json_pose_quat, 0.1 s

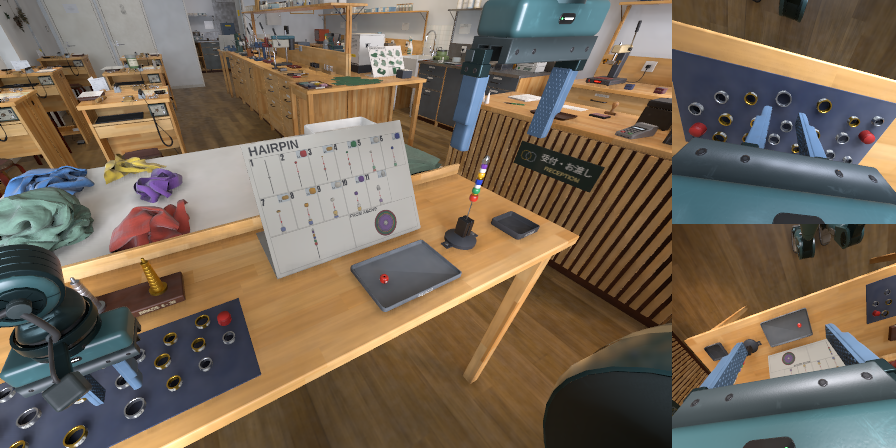R 348 -332 371, 0 0 -100, 0 100 0, 110. L 394 188 63, 0 1 -100, -11 99 0, 35. Base. Camera 111 -31 476, 76 -29 -59, -36 -93 0
{"right": {"position": [0.348, -0.332, 0.371], "rotation": [0.000, 0.000, 1.000, 0.000], "gripper": 0.110}, "left": {"position": [0.394, 0.188, 0.063], "rotation": [0.002, -0.057, 0.998, 0.003], "gripper": 0.035}, "base": [0.000, 0.000, 0.000]}

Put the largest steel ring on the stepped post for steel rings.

{"left": {"position": [0.389, 0.186, 0.038], "rotation": [0.002, -0.070, 0.998, 0.003], "gripper": 0.034}}
